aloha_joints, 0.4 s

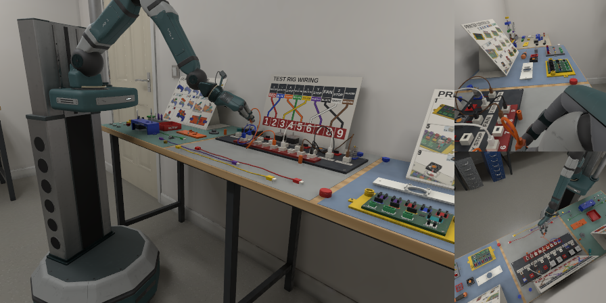R joints -9 40 111 -27 63, 690 137 138, 42 61 -68, 81 -59 -3, 0, tips 15 38 125, 15 60 127, 7 45 63. Torso joints 641. Base. Camera 1012 -830 297, -37 89 -27, 92 39 3
[-0.156, 0.691, 1.938, -0.465, 1.092, 0.00, 0.015, 0.038, 0.125, 0.015, 0.060, 0.127, 0.007, 0.045, 0.063, 0.641, 0.000, 0.000, 0.000]

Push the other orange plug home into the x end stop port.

[-0.155, 0.696, 1.930, -0.460, 1.091, 0.00, 0.016, 0.046, 0.122, 0.016, 0.051, 0.124, 0.006, 0.045, 0.063, 0.641, -0.085, -0.005, 0.127]
